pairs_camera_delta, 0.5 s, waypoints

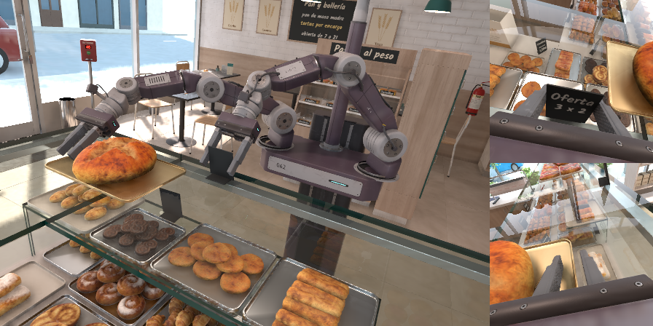R -479 -30 898, -45 74 -50, -88 -27 40, 33. L -70 6 860, -43 86 -29, -86 -29 42, 74. Camera 400, 10 -91 -40

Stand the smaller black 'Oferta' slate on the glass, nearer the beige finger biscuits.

R: position x=-2 y=+0 z=+0 rotation rx=+0.4 ry=+0.1 rz=-0.2 | L: position x=-2 y=+0 z=+0 rotation rx=-0.2 ry=+0.0 rz=+0.0 grip=-3
